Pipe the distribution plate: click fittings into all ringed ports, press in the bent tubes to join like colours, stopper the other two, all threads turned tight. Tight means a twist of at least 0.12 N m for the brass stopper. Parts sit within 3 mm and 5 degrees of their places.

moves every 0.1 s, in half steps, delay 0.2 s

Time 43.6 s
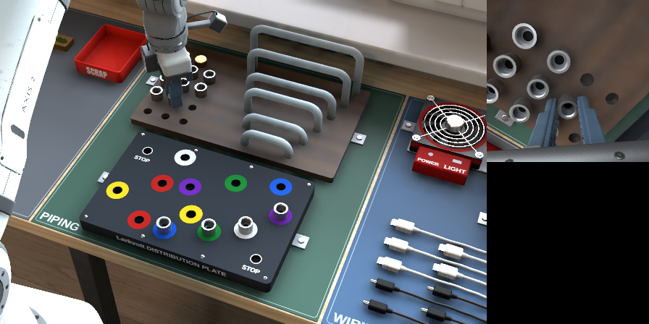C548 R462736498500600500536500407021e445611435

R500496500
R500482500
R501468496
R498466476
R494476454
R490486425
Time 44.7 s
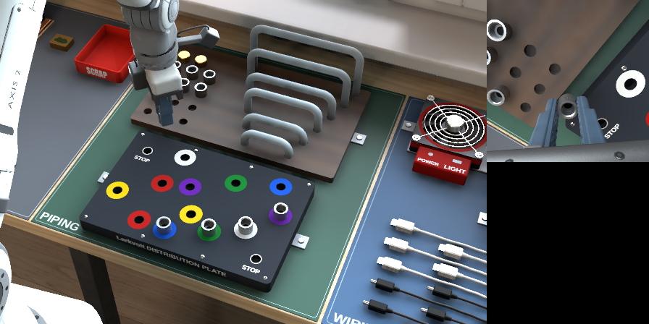C548 R459729474500600501536500407021e444593422

R489498389
R487500390
R486500394
R488498404
R492498427
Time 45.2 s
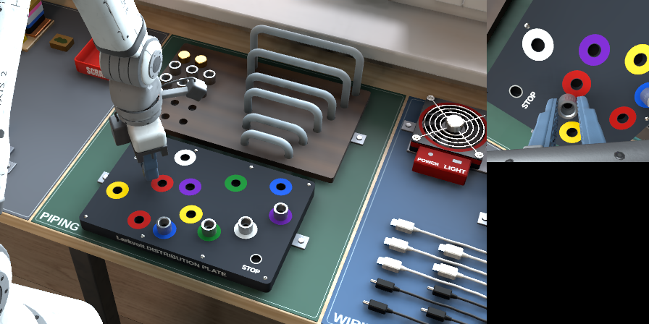C548 R456729444500600500536500407021e444583410

R494500454
R498500479
R500500494
hold
hold
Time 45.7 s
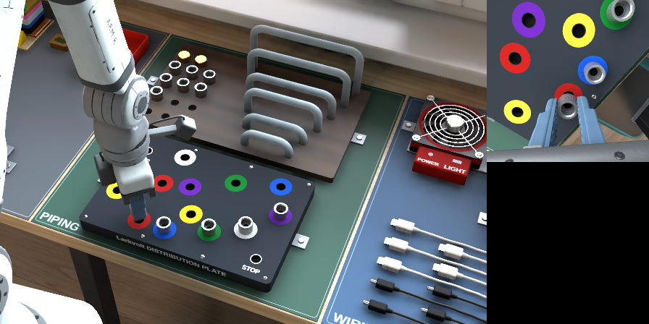C548 R454729430500600500536500407021e445580406

R500504500
R500510497
R501512499
R500512500
R500510500
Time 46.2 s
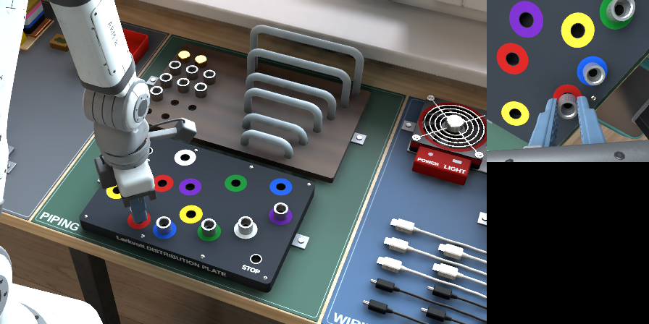C548 R454731430500600500536500407021e445582408

R500508500
hold
R500502500
hold
hold
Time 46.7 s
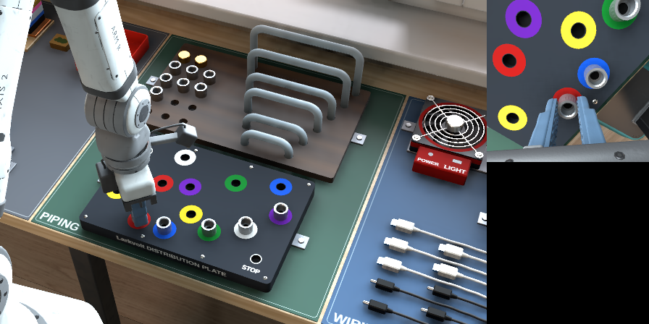C548 R454733430500600500536500407021e446583410

R500508500
R500518500
R500522500
R501528499
hold
